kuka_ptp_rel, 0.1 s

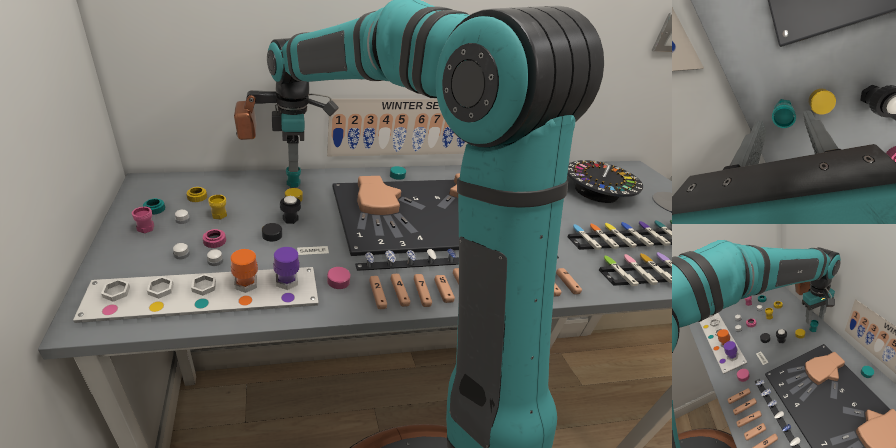R joints -33 11 96 0 72 -68, 649 379 66, 0 0 -100, -98 -19 0, 54. Camera -226 234 527, 81 3 -59, 8 -100 5

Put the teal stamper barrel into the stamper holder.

PTP_REL {A1 0.00, A2 0.13, A3 0.47, A4 0.00, A5 -0.60, A6 0.00}
